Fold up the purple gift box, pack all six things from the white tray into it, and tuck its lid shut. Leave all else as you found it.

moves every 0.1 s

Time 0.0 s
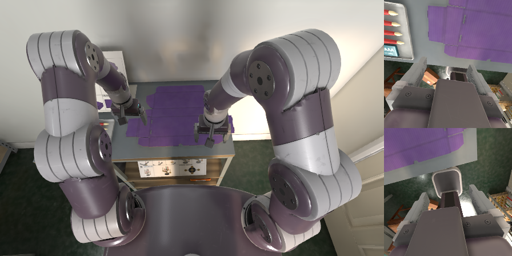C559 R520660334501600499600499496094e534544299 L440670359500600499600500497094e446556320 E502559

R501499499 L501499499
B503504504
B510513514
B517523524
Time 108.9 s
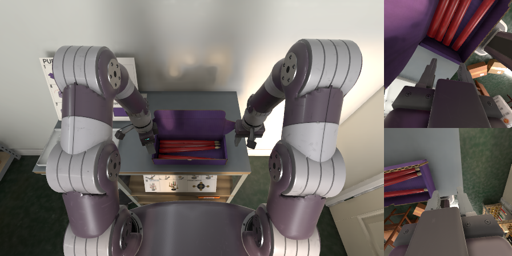C555 R553667347499600500600501499040e551549312 L455673347503600492540491409050e454555319 E500555

L432503497502467503500
L432505496502467503511
L433507495502467503500
L433509494501466503511
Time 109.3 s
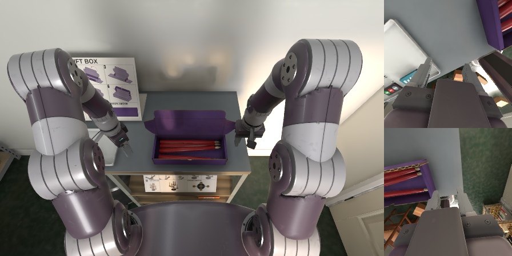C555 R553667347499600500600501499040e551549313 L427675346503600496578495438072e436557317 E500555

L433510493501466503500
L434510493502467503511
L434510493502467503500
L439509493501469503500
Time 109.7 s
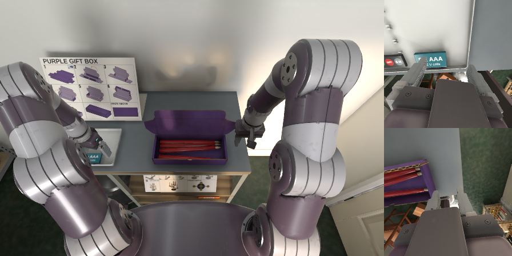C555 R553667347499600500600501499040e551549313 L399680344502600499598498482094e418563315 E500555

L461506495501480502500
hold
L498499499
L501498499
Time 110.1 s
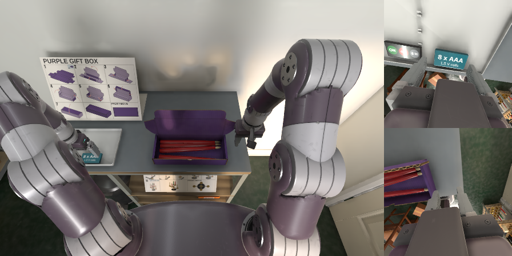C555 R553667347499600500600501499040e552549313 L390682343501600500600499500094e413566313 E500555

L500499499500500501500
L500499499
L502504499
L505513498500499500500
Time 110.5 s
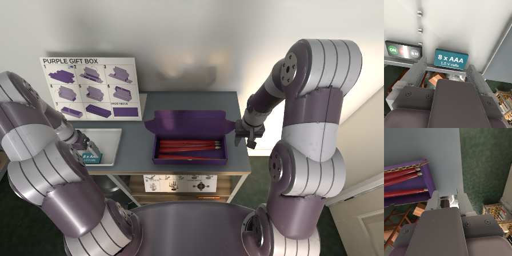C555 R553667347499600500600501499040e551549313 L390682343500600500600500500094e413567314 E500555

L506519498500498500500
L504519498
L501513499
hold
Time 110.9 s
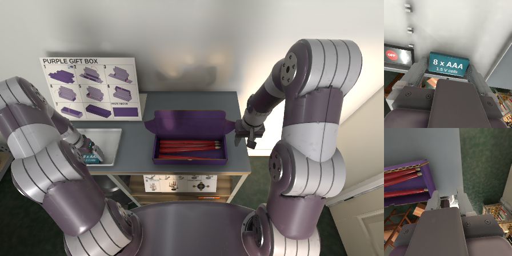C555 R553667347499600500600501499040e551549312 L391690342500600499600500501094e411572316 E500555

L501499499500500500484
hold
hold
hold
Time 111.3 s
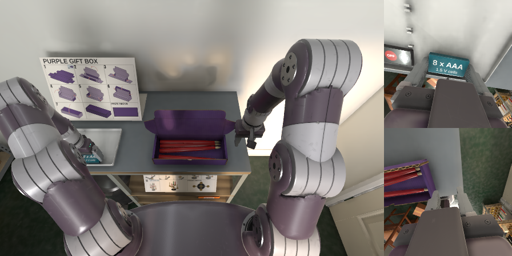C555 R553667347499600500600501499040e551549313 L391690342501600499600499501085e411572317 E500555

L501490499
L502473499
L514463500
L534465499
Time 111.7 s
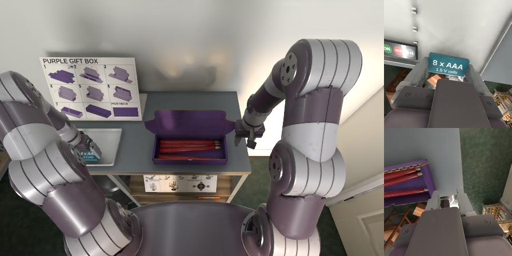C555 R553667347500600500600500499040e552549312 L393681342500600500600500501085e415565314 E500555

L549472500500501500500
L556479500
Re500500499 L559485501e535480503
L561490501
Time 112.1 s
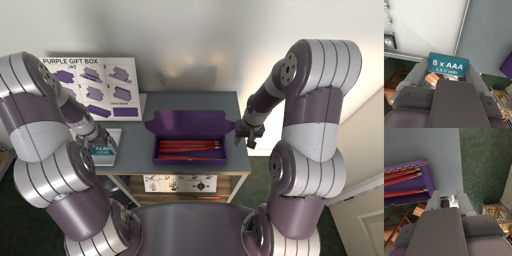C555 R553667347500600500600500499040e551549312 L415672343499600500600501501085e430554313 E500555

L562494503
L562497504500501499500
L562500504
L562501505
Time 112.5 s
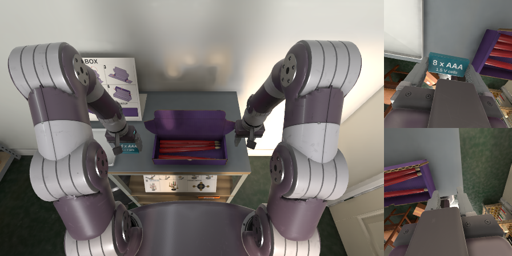C555 R553667347500600500600500499040e551549312 L441671344499600500600501500085e446551315 E500555

L562501505
L562502504500501498500
L561502504
L561502505
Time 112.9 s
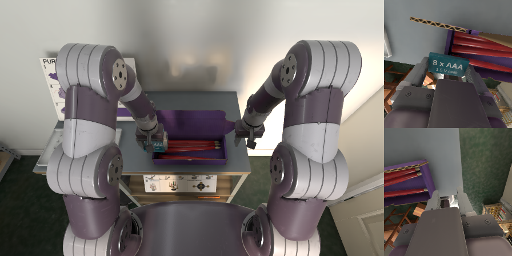C555 R553667347499600500600501499040e551549312 L466672347499600499600501499085e462553316 E500555

L548501503
L524500501
L507499500
hold
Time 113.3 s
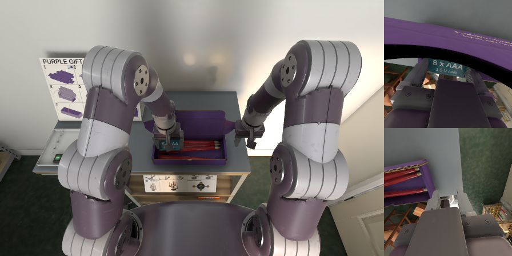C555 R553667347499600500600501499040e551549312 L478672348500600499600500499085e469554316 E500555

hold
hold
L509516499
L516531499
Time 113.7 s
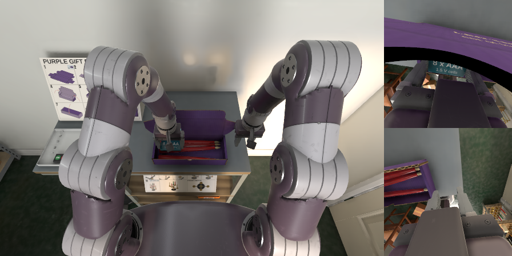C555 R553667347499600500600501499040e551549313 L480675348500600499600500499085e471556318 E500555

L512534500
L505528500501500500510
L500516498
hold
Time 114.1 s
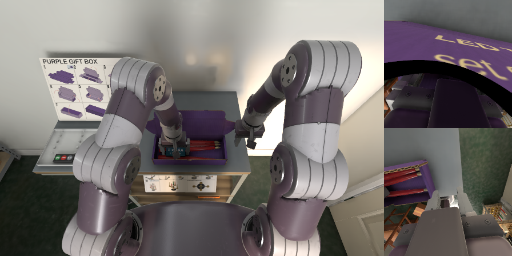C555 R553667347499600500600501499040e551549312 L483687348499600499600501499094e475565323 E500555

L499500499
L500496500
L498477500
L492460499
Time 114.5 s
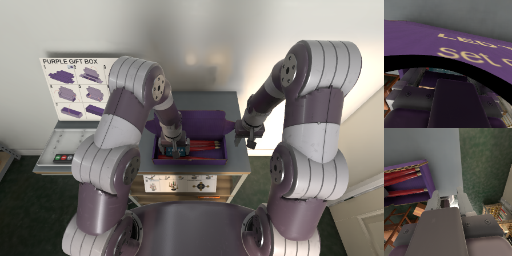C555 R553667347499600500600501499040e551549312 L483683348500600500600500499094e474562321 E500555

L471466497
L450482496
L438494496
L435498496
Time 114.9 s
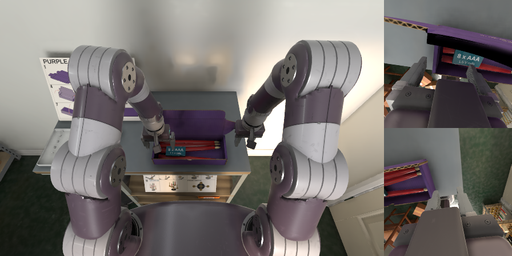C555 R553667347499600500600501499040e551549313 L465674347501600500600499499094e461554317 E500555

L435500496
L435500496
L435501495
L436503495
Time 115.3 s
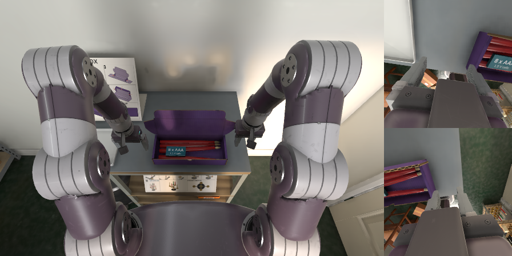C555 R553667347499600500600501499040e551549312 L438674346501600500600499499094e443554317 E500555

L436505495
L435506496500499501500
L435506496
L435506496
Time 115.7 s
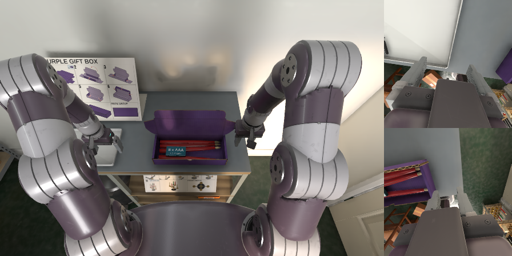C555 R553667347499600500600501499040e551549312 L412677345502600500600498500094e426559315 E500555

L436506496
L437507496
L436507496500499502500
L436506496
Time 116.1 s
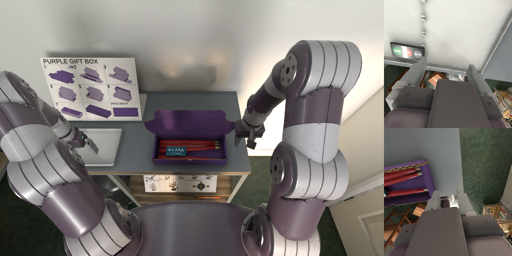C555 R553667347499600500600501499040e551549312 L385680344501600500600499500094e411567313 E500555

L437506496
L441506496
L463503497
L487500497
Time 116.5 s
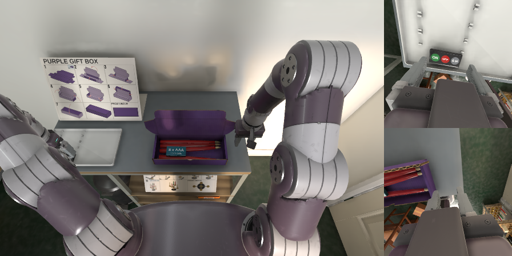C555 R553667347500600500600500499040e552549312 L363682343501600500600499501094e400577310 E500555

hold
L501498499
L500501500
L499509500
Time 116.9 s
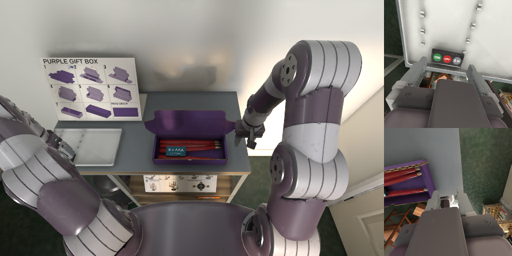C555 R553667347499600500600501499040e551549312 L362682343500600500600500501094e399578310 E500555

L499517499500501500500
L500519499
L500515499
L501508499
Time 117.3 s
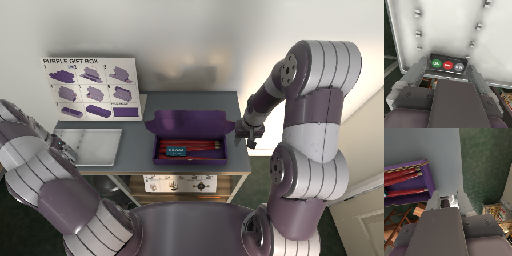C555 R553667347500600500600500499040e552549312 L361690343501600500600499500094e398583312 E500555

L501502499500500501483
hold
L501498499500500500500
hold
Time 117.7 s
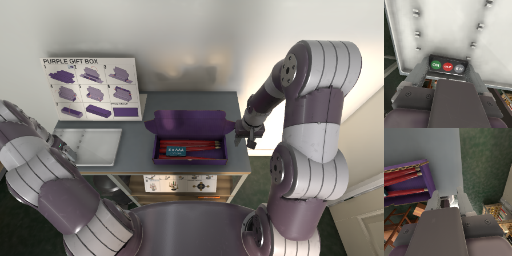C555 R553667347499600500600501499040e552549312 L361691343500600500600500500084e398584312 E500555

L501496499
L503481499
L508465499
L525462500
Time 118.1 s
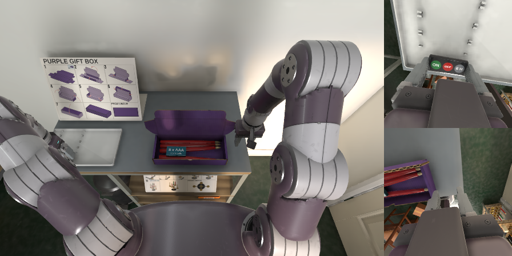C555 R553667347500600500600500499040e552549312 L363684343500600500600500500084e400578310 E500555

L544468500
L555476499
L560481500
L562487501
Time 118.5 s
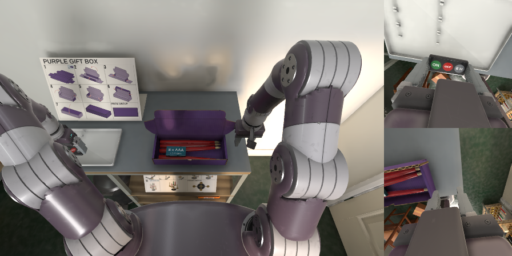C555 R553667347500600500600500499040e551549312 L383673343499600500600501500084e413562310 E500555

L563492501
L563496502
L564498503
L564500503
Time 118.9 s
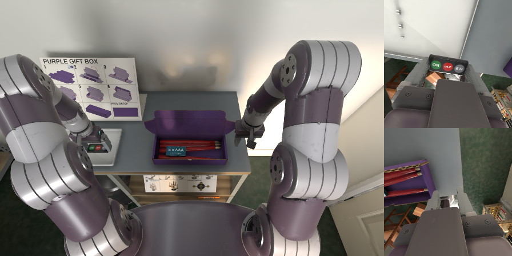C555 R553667347500600500600500499040e551549312 L410671344499600500600501500084e428555312 E500555

Re500500499 L563500504e533492510
L564501504
L564501503
L564501503500501498500
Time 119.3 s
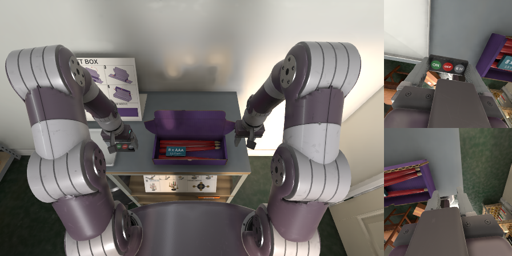C555 R553667347500600500600500499040e551549312 L436672346499600499600501500084e443553315 E500555

L564500503
L564501503
L564501503
L564501503
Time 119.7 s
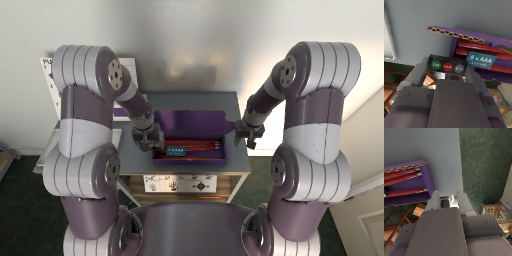C555 R553667347499600500600501499040e551549312 L463673347499600499600501499084e460554317 E500555

L559501503
L537500501
L514499500
hold
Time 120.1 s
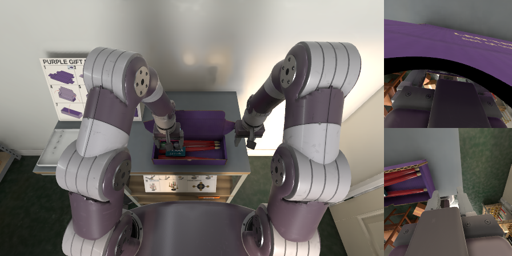C555 R553667347499600500600501499040e551549312 L478673348500600499600500499084e469555316 E500555

hold
hold
hold
L510512499
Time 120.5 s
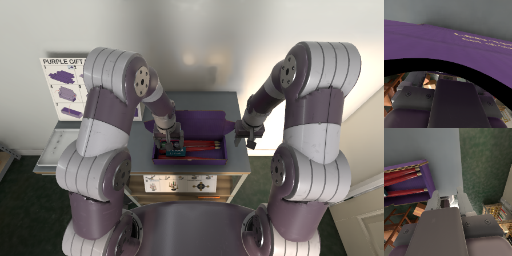C555 R553667347499600500600501499040e551549312 L479673348500600499600500499084e469555316 E500555

L518524499
L514526499
L505521499501500500510
L500512498
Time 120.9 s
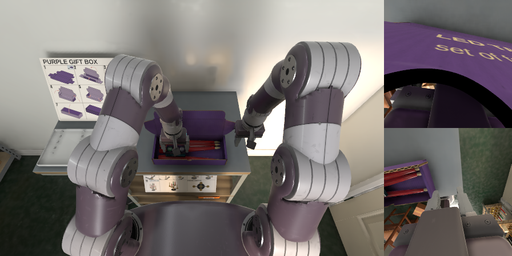C555 R553667347499600500600501499040e551549312 L484683348499600499600501499094e474563321 E500555

hold
L499500499
R499496499501497499500 L499495499500500499497
R497482499505484498500 L495476498501504500500
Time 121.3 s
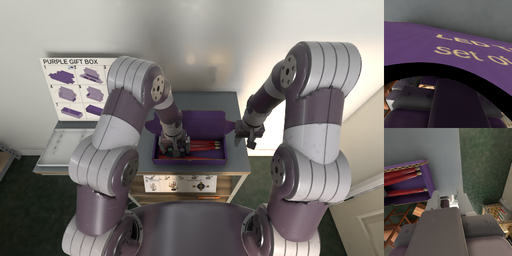C555 R553667347500600500600500501040e551549312 L484684348500600500600500499091e474563321 E500555

R494466499509469497500 L488455496503509501486
R492462501510461497500 L474448489506520502500
R492468506508460496500 L462452487509531502488
R491478515505460495500 L460460494508537503500
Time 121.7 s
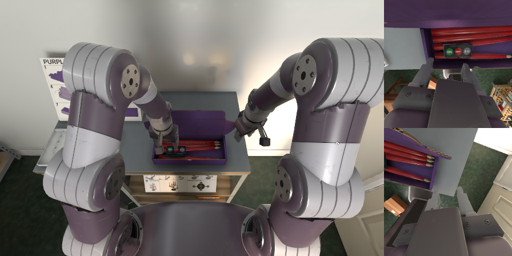C555 R550653348501599513586493550040e549540300 L474664345500600509596503471065e465547308 E500555

R489486522502459495500 L464467505506539505491
R489492526500459494500 L472475517504540506500
R490493527501460494500 L479481524502540507492
R489494526501459494500 L483484529501540507500
